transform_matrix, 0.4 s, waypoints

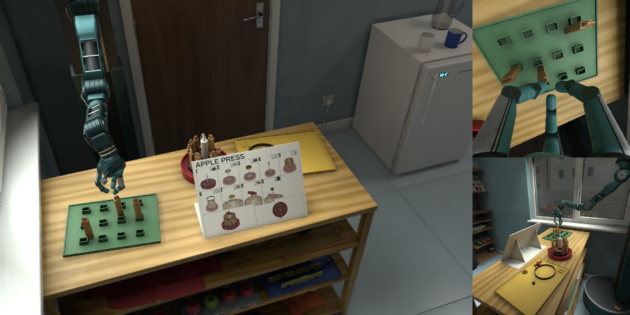R 630 -67 164, -4 -17 -98, -82 -56 13, 16, tips 0 -17 153, 14 8 152, -14 8 153. Base. Camera 1909 -59 1344, -71 26 -65, 35 94 -1
matrix: 0.576 -0.817 -0.040 0.630 -0.809 -0.562 -0.170 -0.067 0.116 0.131 -0.985 0.164; gripper: 0.016; thumb: 0.000 -0.017 0.153; index: 0.014 0.008 0.152; middle: -0.014 0.008 0.153
base: 0.000 0.000 0.000

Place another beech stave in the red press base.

matrix: 0.588 -0.808 -0.037 0.631 -0.799 -0.573 -0.184 -0.066 0.127 0.137 -0.982 0.120; thumb: 0.000 -0.016 0.152; middle: -0.014 0.008 0.152
